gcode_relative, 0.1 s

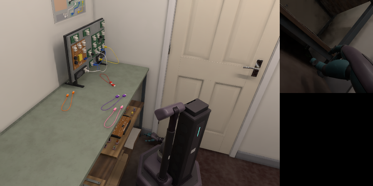R 503 -210 60, 72 28 -64, 57 30 77, 22, tips 57 48 116, 17 108 121, 2 63 115, -11 43 95, -24 38 73. Base. Camera -660 955 1667, 64 -55 -53, -62 -78 7

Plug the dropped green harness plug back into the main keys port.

G91 G1 X0.0 Y0.0 Z0.0 A0.0 B0.0 C0.0 S27.0
M100 (thumb) -6.7 10.4 -8.3
M100 (index) 1.0 0.5 -0.6
M100 (middle) 0.6 8.0 -6.2
M100 (ring) -2.2 16.2 -7.9
M100 (little) -1.7 23.6 -7.5
